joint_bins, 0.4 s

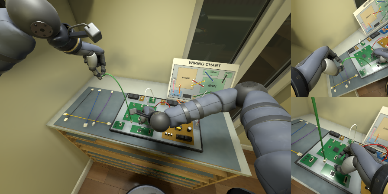R joints 81 32 -109 125 24 -75 132, 468 -21 108, 12 40 -91, 97 -25 2, 14, tips 15 26 125, 15 68 125, 6 43 74, -10 40 66, -21 39 59. L joints 95 42 -63 114 77 -93 49, 500 119 387, 0 0 -100, -94 34 0, 2, tips 16 -34 124, 16 -58 126, 6 -45 63, -10 -43 56, -22 -42 51. Torso joints 792. Base. Camera 131 -9 625, 70 -8 -71, -11 -99 0

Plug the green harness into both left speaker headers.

137 109 131 120 153 115 110 37 128 128 128 128 128 128 128 128 128 128 128 128 128 128 128 128 128 128 128 128 128 128 0 128 128 128 128 128 128 128 128 128 128 128 128 128 128 128 128 128 128 128
